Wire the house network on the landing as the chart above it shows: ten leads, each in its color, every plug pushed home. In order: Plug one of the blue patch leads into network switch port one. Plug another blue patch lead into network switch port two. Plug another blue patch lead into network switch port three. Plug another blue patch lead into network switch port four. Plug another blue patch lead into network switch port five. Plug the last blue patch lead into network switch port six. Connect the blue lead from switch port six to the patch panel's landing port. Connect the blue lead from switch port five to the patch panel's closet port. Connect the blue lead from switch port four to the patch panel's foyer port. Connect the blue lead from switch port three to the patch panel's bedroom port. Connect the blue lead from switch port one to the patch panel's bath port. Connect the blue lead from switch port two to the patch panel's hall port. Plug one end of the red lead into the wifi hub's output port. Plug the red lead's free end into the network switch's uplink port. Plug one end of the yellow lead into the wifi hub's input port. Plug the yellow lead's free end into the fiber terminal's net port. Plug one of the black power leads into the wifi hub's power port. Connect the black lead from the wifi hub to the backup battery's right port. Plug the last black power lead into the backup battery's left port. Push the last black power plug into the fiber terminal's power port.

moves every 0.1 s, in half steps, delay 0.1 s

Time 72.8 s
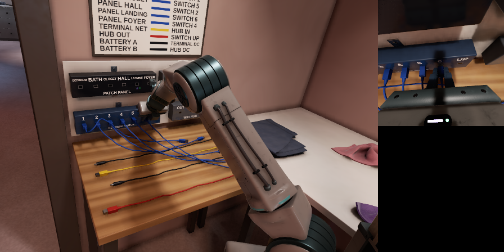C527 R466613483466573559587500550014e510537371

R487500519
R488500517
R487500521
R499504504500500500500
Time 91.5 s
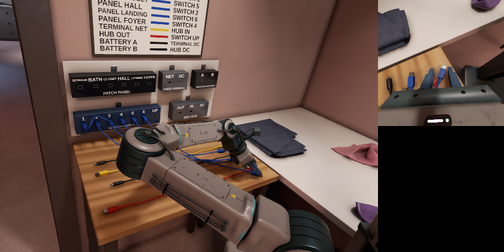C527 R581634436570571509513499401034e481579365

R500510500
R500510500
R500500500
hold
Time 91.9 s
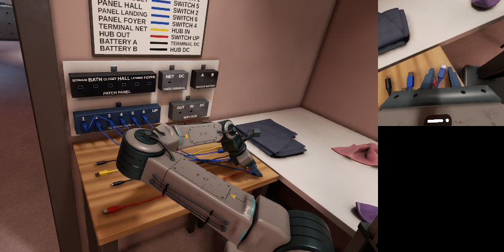C527 R581635436570571509513500401034e481580365

hold
hold
hold
hold
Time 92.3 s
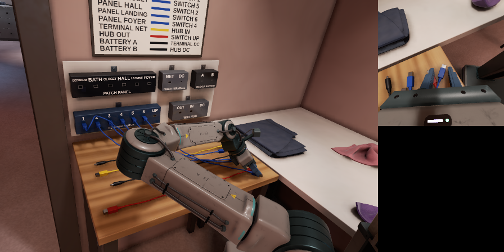C527 R581634436570571509513499401034e481579366

R500500500503500499500
R500500500503500499518
hold
hold
hold
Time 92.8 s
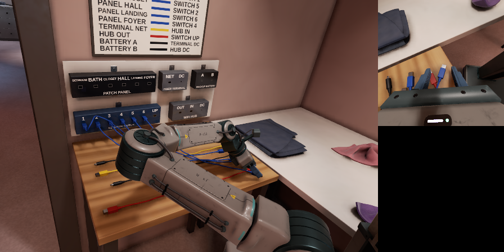C527 R581634436570571510513500401052e481580365

hold
R500496500
R500492500500500500482
R500492500
R500494500
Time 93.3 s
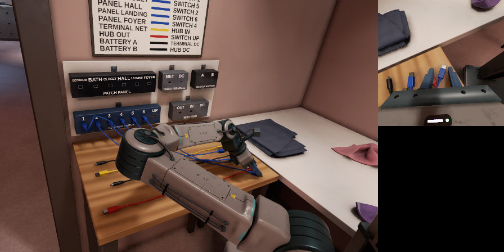C527 R581633436570571510513500401034e481579365

hold
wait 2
R503500499
R507500498
R511500498
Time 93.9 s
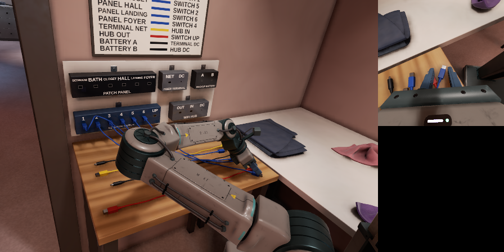C527 R581633436570571510513500401034e481579365

R511500498
R512498496
R512498496
R511500498
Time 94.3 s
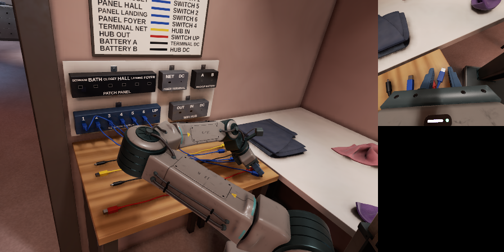C527 R583633435570571510513500401034e482578366

R511504498
R511504498
R509504497
R505508497
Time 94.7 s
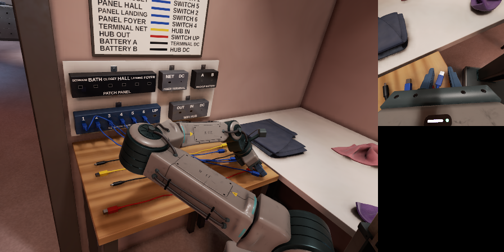C527 R586633435570571510513500401034e483577367

R503510499
R502512501
R500512500
R498510499
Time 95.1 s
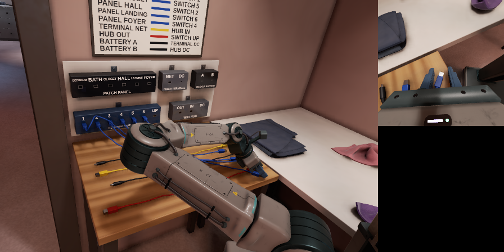C527 R587635434570571510513500401034e483577368

R496506501
R493504502
R489502502
R489502502
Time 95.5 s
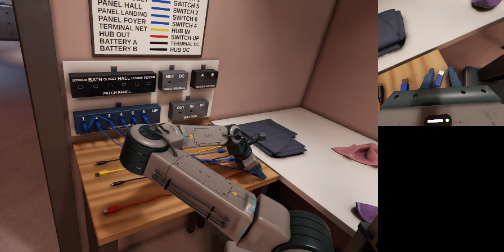C527 R586637434570571510513500401034e483578368

R489500502
R489500502
R489500502
R489500502
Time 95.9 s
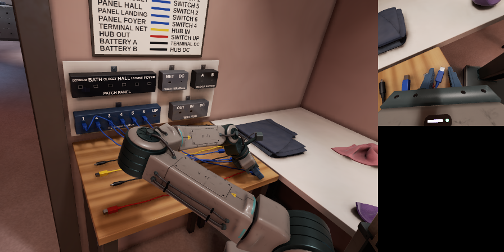C527 R583637435570571510513500401034e482579367

R489500502
hold
R498500499
hold
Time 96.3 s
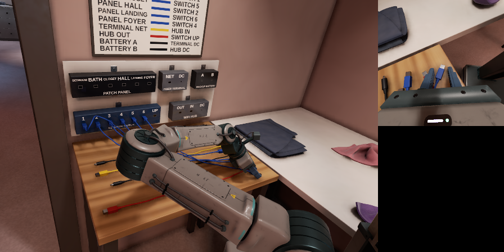C527 R581637435570571510513500401034e481580366

hold
R500500500500500500466
R496498499
R484490490498496499500
R467480480498488499500
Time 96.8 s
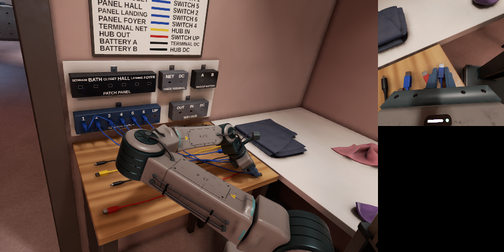C527 R581637435570571510513500401014e481580365

R440466471500478500500e476474414
R417454472500468500500e475466386
R401442488500460500500e485456381
R398438510500456500500e499450396
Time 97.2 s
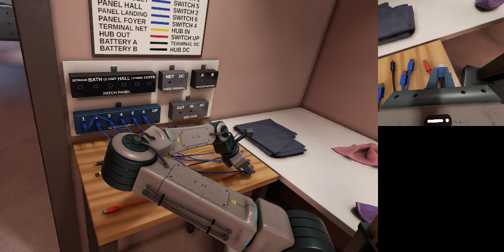C527 R569630430568570520528500404014e477575349

R398438527500452500500e510448415
R397438535500450500500e519444431
R398436539500450500500e526440443
R398436539500450500500e530438455
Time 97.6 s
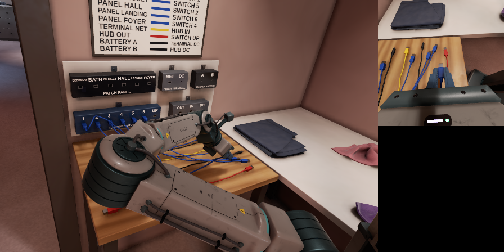C527 R547617434557571542559500419014e479564329

R398436539500450500500
R398438539500450500500
R398438539500450500500
R397436537500450500500
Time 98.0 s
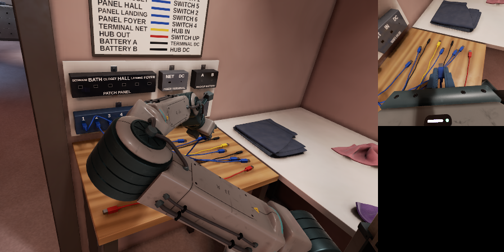C527 R526604442539571559584499446014e486550322

R397436537499450502500
R397436537501448503500
R399438538501448503500e556438523
R397436537500450500500e552448532
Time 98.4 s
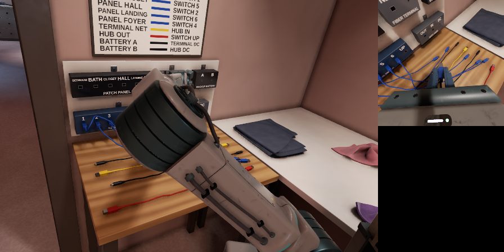C527 R504590450515571569598499479014e497536322

R396438539500450500500e554452546
R399438538500450500500
R406446536499452502500
R414460536499458502500
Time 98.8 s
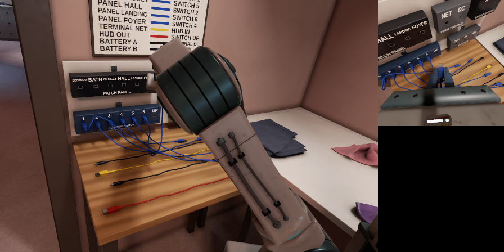C527 R483577458490571570599499516014e507526331

R428484543501464503500
R439508549499470502500
R456526549499476502500
R468534544500482500500
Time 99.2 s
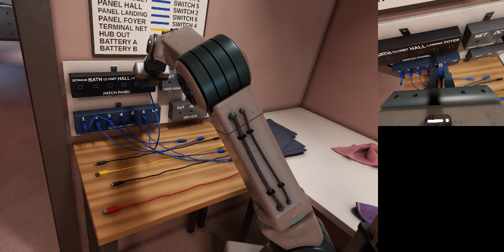C527 R467572466471571565591499541014e512524345

R482528530500490500500
R490520516
R498508506499498502500
hold
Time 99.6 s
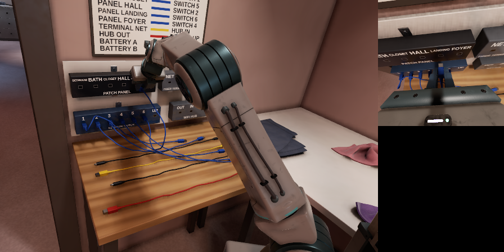C527 R462577473466571562587499549014e511527354

hold
hold
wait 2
R499498502
R498496506504500499500
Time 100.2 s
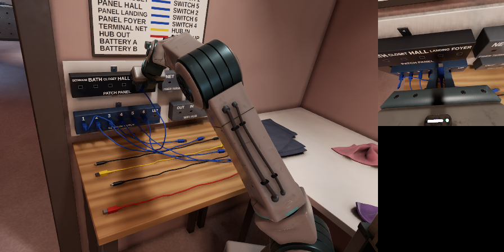C527 R462578473465571562587500550014e511527354

R499492510506500500500
R497492509506500502500
R497494509504500501500
R497496509
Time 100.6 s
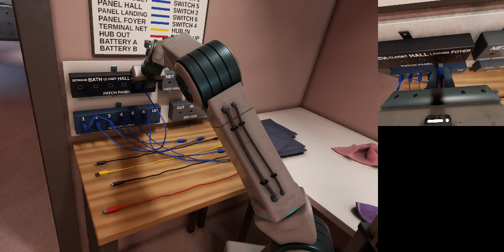C527 R461576475465568564587499550014e511528355

R494498511502500501500
R494500511
R494500511
R494500511
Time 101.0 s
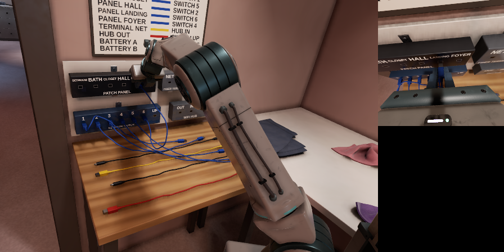C527 R460576477464567565587498550014e510529356

R494500511
R494500511
R494502513
R494502513
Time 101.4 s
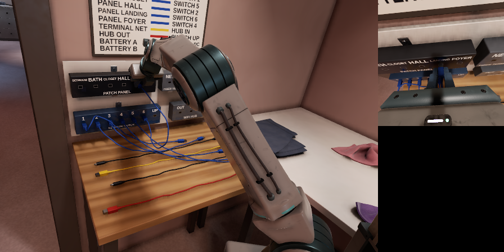C527 R459576479464568564587499550014e509530358

R492502512
R490502516
R489502520
R488502523
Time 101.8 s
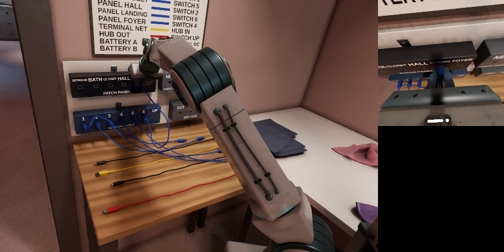C527 R459576480465568564587498550014e509532360

R486502523
R499502504500500500500
R499502504502500501500
hold
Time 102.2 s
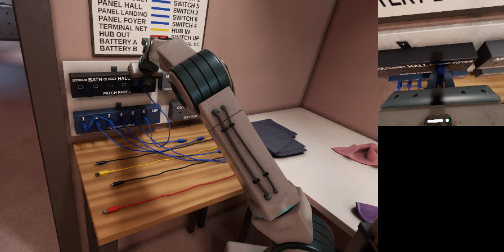C527 R458576481465569563587498550014e508532361

R499502504
hold
hold
R499502502504502501500
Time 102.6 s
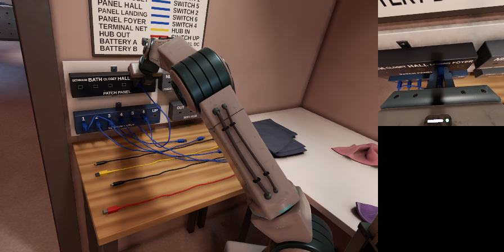C527 R458576481464568564587498550014e509532360

R500502500
hold
hold
R502500501498500499510
hold
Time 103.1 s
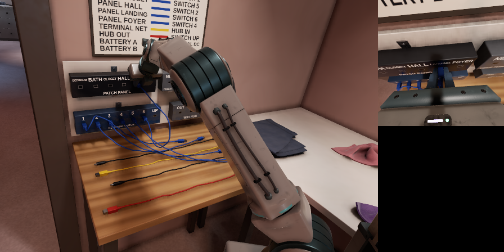C527 R458576481464567565587498549014e509531359

hold
R498500499
R501492492
R509480480496500501500
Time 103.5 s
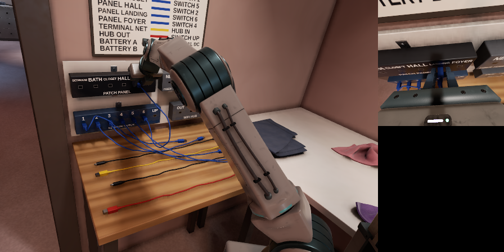C527 R458576481465567565587498549024e509532360

R525470468494502500500
R543470462491508497500
R563490462491520497500
R584518469492534497500
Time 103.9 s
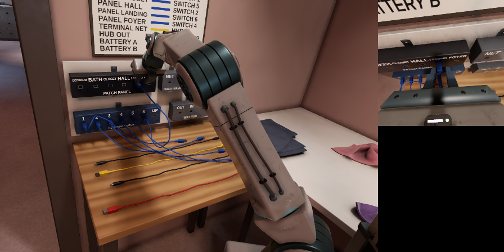C527 R463571475466570563588500547024e512527355

R599542476492542497500
R604552478492546497500e472508457
R609554478492548497500e465518461
R608554475494550498500
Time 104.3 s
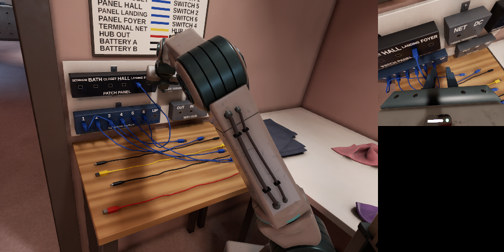C527 R483578469485574565598501522024e510525345

R609556478494550500500
R609556478496550501500
R610556480496550499500
R610554480498550499500
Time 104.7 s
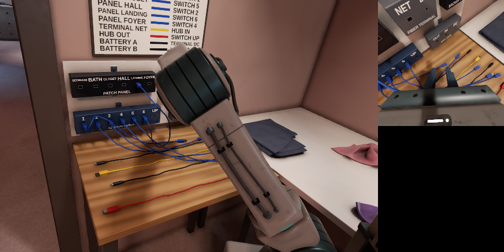C527 R506589465508577563599501486024e504530340

R609556482498550499500e456548512
R609556482501548498500e455554521
R608556481501548496500e457558528
R608556481503548497500e462560538
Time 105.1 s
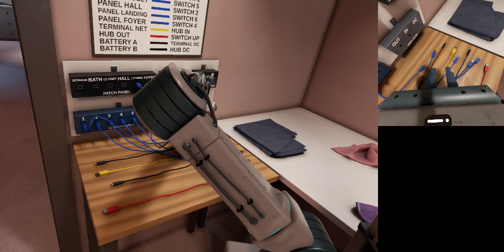C527 R528601461529578556588501453024e495539342

R607556483503550497500
R607558483503550497500
R600558485504546495500
R588554490504542495500
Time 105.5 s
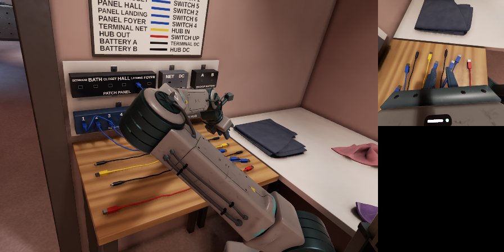C527 R551613457549576543566501425024e488552352

R574552493501540496500
R563552496501536496500
R553550499502532494500
R544546502502530494500
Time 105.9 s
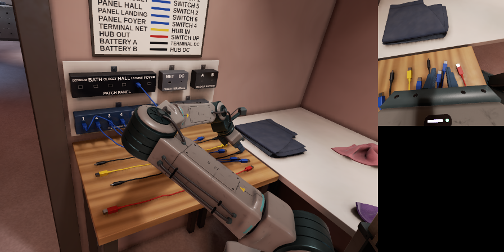C527 R568624456562573528541500409024e485566365

R531538502501524498500e501560540
R518526502501514498500e502540526
R508510503501506498500
R502502501500502500500
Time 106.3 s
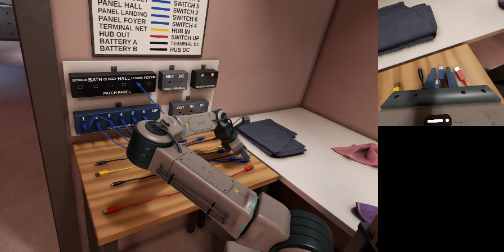C527 R575633456568571517525500403024e485578373

hold
hold
hold
R500508500500502500500
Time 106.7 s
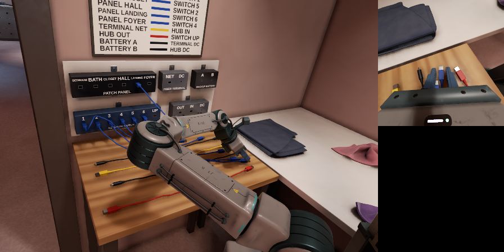C527 R575633456568571517524500403024e486578374

R503514499501504498500
R504516499
R502514501500502500500
R502512501
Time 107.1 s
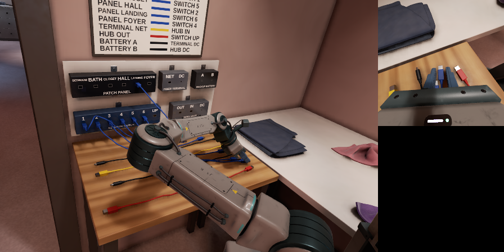C527 R575635456569571516522500402024e485581374

R500512500
R494508498
R490504499
hold
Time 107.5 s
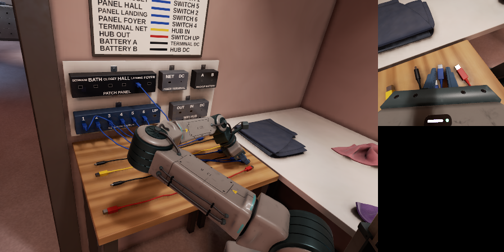C527 R575637456569571515521500402024e485582375

R494502500500500500476
hold
R496502501
hold
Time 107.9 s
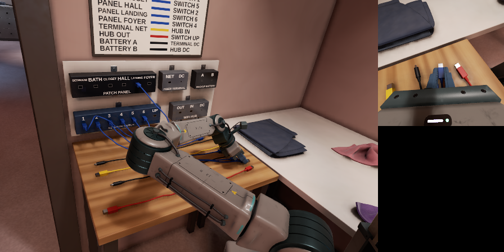C527 R574637456570570515521500402014e485582374

R498500499
R497484491
R489466482499498502500
R466454470500486500500
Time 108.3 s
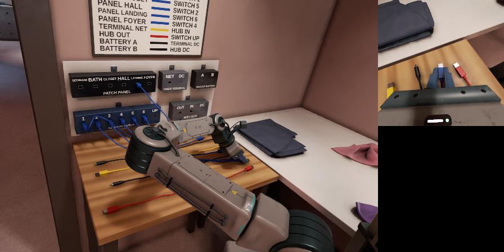C527 R573635455569571515522500402014e484581373

R439458461500474500500
R412466453500462500500e466458381
R396476450500454500500e475454367
R388482450501450498500
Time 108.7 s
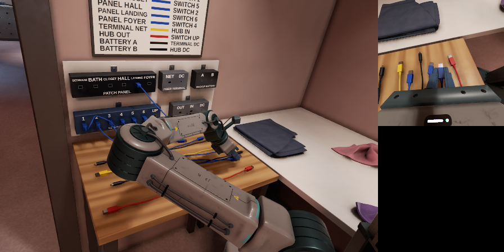C527 R559627446564571530542500409014e480572356

R389480448500450500500
R389480448498450499500
R390480446498450499500
R390482446500450500500
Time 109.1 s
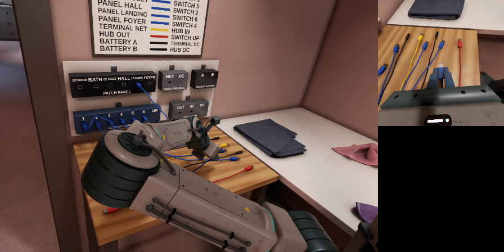C527 R535623435549571551572500431014e480561327

R390480446500450500500
R390474450500452500500
R388468458500452500500
R388458470500452500500
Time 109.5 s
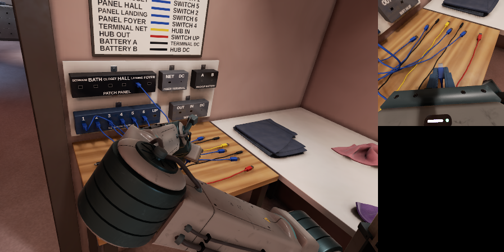C527 R512618424528571565592500461014e489550304

R390448482500454500500
R394436496499458502500e544454489
R398428510499462502500e537456508
R404424522500466500500
